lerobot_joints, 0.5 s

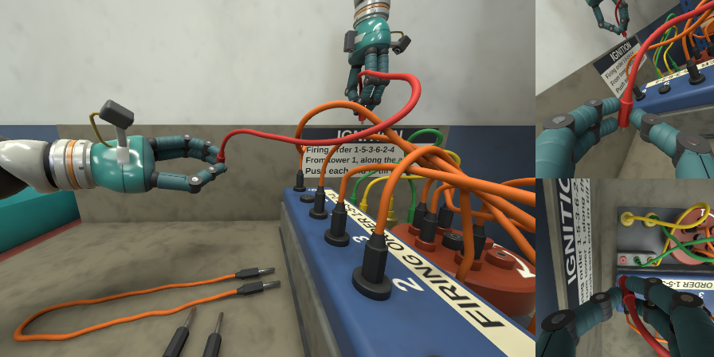R joints 125 52 -104 58 -59 93 24, 586 -232 1129, 0 0 -100, -100 -6 0, 0, tips 0 -10 144, 12 9 146, -12 7 145. L joints 31 38 -14 114 90 -38 16, 503 59 1026, 46 -89 -6, -74 -34 -59, 9, tips 0 13 145, 12 -12 147, -12 -14 146. Torso joints 468. Base. Head -4 13. Camera 201 -7 1069, 97 -7 -23, -7 -100 0
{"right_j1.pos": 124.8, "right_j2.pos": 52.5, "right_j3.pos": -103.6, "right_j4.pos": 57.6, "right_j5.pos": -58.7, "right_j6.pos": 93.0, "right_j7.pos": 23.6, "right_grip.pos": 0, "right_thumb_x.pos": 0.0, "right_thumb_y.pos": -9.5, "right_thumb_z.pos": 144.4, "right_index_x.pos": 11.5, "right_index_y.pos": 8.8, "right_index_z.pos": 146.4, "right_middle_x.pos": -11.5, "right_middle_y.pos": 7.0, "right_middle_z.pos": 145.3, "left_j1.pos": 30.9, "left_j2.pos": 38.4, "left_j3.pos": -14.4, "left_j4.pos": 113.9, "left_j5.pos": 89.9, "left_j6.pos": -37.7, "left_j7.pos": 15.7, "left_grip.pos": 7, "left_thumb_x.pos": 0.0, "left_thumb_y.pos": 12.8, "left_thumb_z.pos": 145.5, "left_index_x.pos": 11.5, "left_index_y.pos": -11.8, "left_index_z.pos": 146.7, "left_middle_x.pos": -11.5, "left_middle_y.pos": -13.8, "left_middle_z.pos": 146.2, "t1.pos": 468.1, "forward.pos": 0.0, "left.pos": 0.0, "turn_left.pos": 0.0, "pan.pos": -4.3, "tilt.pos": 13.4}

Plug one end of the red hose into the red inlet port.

{"right_j1.pos": 124.2, "right_j2.pos": 52.5, "right_j3.pos": -103.8, "right_j4.pos": 56.2, "right_j5.pos": -59.0, "right_j6.pos": 92.8, "right_j7.pos": 23.4, "right_grip.pos": 0, "right_thumb_x.pos": 0.0, "right_thumb_y.pos": 10.5, "right_thumb_z.pos": 134.3, "right_index_x.pos": 11.5, "right_index_y.pos": -15.9, "right_index_z.pos": 131.5, "right_middle_x.pos": -11.5, "right_middle_y.pos": -7.0, "right_middle_z.pos": 138.3, "left_j1.pos": 30.8, "left_j2.pos": 38.2, "left_j3.pos": -14.4, "left_j4.pos": 113.8, "left_j5.pos": 90.3, "left_j6.pos": -37.7, "left_j7.pos": 15.5, "left_grip.pos": 0, "left_thumb_x.pos": 0.0, "left_thumb_y.pos": 5.5, "left_thumb_z.pos": 142.4, "left_index_x.pos": 11.5, "left_index_y.pos": -4.0, "left_index_z.pos": 143.9, "left_middle_x.pos": -11.5, "left_middle_y.pos": -9.7, "left_middle_z.pos": 145.1, "t1.pos": 468.2, "forward.pos": 0.0, "left.pos": 0.0, "turn_left.pos": 0.0, "pan.pos": -4.3, "tilt.pos": 13.4}
